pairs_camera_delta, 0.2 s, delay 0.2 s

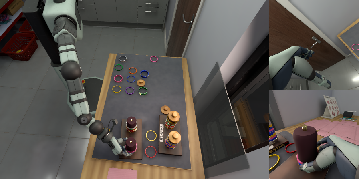R -27 297 804, 74 25 63, 21 80 -56, 39, tips 14 2 105, 13 71 105, 5 37 53, -9 35 47. L -6 -610 970, -1 56 83, -98 14 -11, 81, tips 13 10 103, 18 -89 104, 3 -89 105, -11 -90 102. Base. Camera 893, 1 -56 -83

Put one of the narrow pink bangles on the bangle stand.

R: position x=+0 y=-9 z=-14 rotation rx=+0.0 ry=-0.2 rz=-0.1 grip=+9 thumb thumb_x=-1 thumb_y=-7 thumb_z=-1 index index_x=+0 index_y=+9 index_z=+0 middle middle_x=+0 middle_y=+0 middle_z=+3 ring ring_x=+0 ring_y=-1 ring_z=+2 | L: position x=+0 y=+0 z=+0 rotation rx=+0.0 ry=+0.1 rz=+0.0 | base forward=+0 left=+0 turn_left=+0.0
